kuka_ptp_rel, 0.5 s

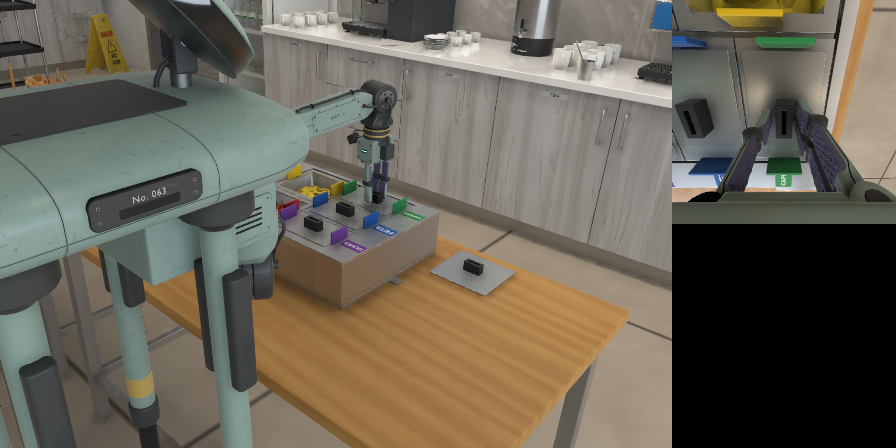R joints -53 100 83 67 -96 -99 75, 820 210 144, 1 0 -100, 100 2 1, 30. Torso joints 602. Base. Camera -278 -676 750, 66 61 -44, 68 -73 2

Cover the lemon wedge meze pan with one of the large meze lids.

PTP_REL {A1 2.74, A2 2.94, A3 -2.56, A4 -3.27, A5 -1.03, A6 -3.90, A7 -0.27}
GRIP(37.6)
